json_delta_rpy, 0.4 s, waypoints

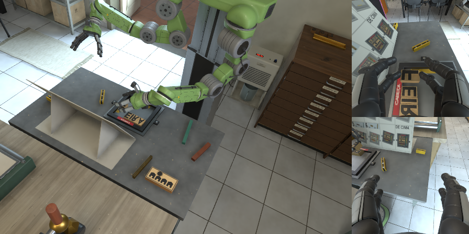R 419 -450 138, 69 40 -60, 50 -87 0, 126, tips 18 -74 147, 18 74 147, -18 74 146, -18 -74 147. L 504 -67 94, 27 -77 -58, -96 -27 -9, 58, tips 18 37 147, 18 -37 147, -18 -27 147, -18 27 147. Base. Camera 1078 618 1007, -57 -36 -74, -66 74 14

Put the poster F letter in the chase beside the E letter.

{"right": {"position": {"x": -0.1, "y": 0.2, "z": 0.2}, "rotation": {"roll": -0.1, "pitch": 0.0, "yaw": 0.3}, "thumb": {"thumb_x": 0.0, "thumb_y": 0.9, "thumb_z": -0.2}, "index": {"index_x": 0.0, "index_y": -0.1, "index_z": 0.0}, "middle": {"middle_x": 0.0, "middle_y": -0.2, "middle_z": 0.3}, "ring": {"ring_x": 0.0, "ring_y": 0.1, "ring_z": 0.0}}, "left": {"position": {"x": 0.2, "y": 0.0, "z": -22.4}, "rotation": {"roll": 0.0, "pitch": 0.5, "yaw": 1.2}, "index": {"index_x": 0.0, "index_y": -0.2, "index_z": 0.0}, "middle": {"middle_x": 0.0, "middle_y": 19.9, "middle_z": -6.0}, "ring": {"ring_x": 0.0, "ring_y": -19.8, "ring_z": -6.1}}, "base": {"forward": 0.0, "left": 0.5, "turn_left": 0.0}}
